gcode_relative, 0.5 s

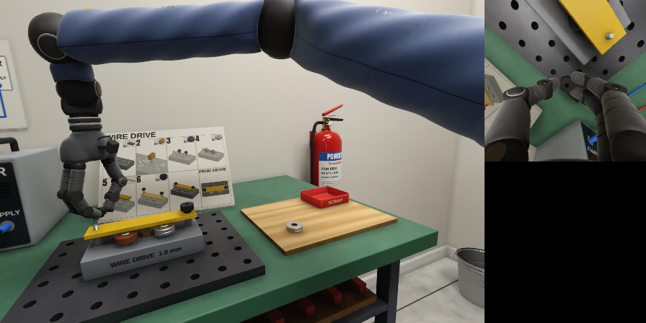R 813 -575 85, 0 0 -100, 33 94 0, 18, tips 0 -20 176, 15 19 177, -15 21 177. Base. Camera 408 -115 266, 14 -97 -18, -99 -13 -6

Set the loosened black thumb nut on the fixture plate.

G91 G1 X0.2 Y0.0 Z-47.9 A0.4 B-0.1 C-22.8 S2.8
